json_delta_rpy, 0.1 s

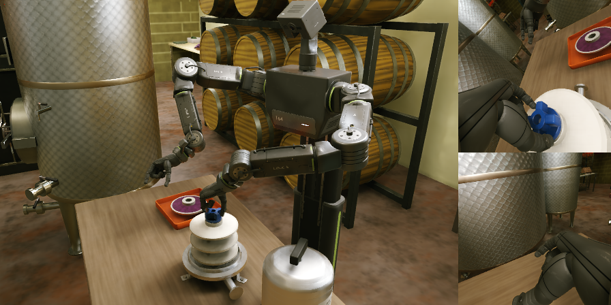R 597 -231 234, 65 34 -68, 46 -89 0, 45, tips 12 0 105, 12 78 106, 5 37 62, -8 34 55, -18 32 50. L 571 33 218, 0 -1 -100, -39 92 -1, 30, tips 13 -10 105, 12 -68 105, 6 -36 62, -9 -35 53, -18 -33 48. Camera 1203 744 802, -65 -66 -38, -71 71 -1

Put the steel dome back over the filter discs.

{"left": {"position": {"x": -0.4, "y": 4.6, "z": 11.6}, "rotation": {"roll": 0.2, "pitch": -0.6, "yaw": 0.0}, "grip": 0.36, "thumb": {"thumb_x": -1.0, "thumb_y": 1.2, "thumb_z": 0.1}, "index": {"index_x": -0.2, "index_y": -0.9, "index_z": 0.0}}}
